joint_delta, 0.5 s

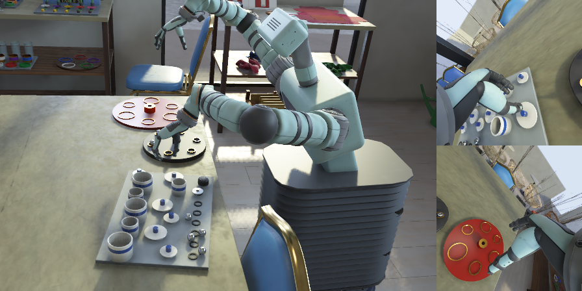R joints 145 100 -88 106 -115 99 -173, 556 -335 274, 0 0 -100, 100 0 0, 81, tips 13 -10 103, 18 89 104, 3 90 105. L joints 125 64 -90 115 98 -98 128, 596 127 87, 0 -1 -100, -96 -27 0, 32, tips 13 -17 105, 18 -62 105, 3 -61 105. Torso joints 65. Base. Camera 676 1303 765, -17 -86 -48, -99 16 7

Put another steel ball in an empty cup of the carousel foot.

R500500500500500500500500 L543584432535583404672501t500500500i500499500m500500500 B500500500
